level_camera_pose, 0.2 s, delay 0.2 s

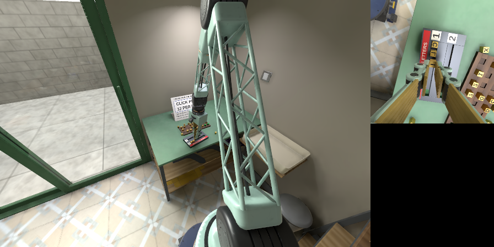R 91 731 723, 0 100 1, -59 0 80, 13. Base. Camera 804, 0 64 77, 100 0 0
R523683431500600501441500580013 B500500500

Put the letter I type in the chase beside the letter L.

R523685430500600500443500582000
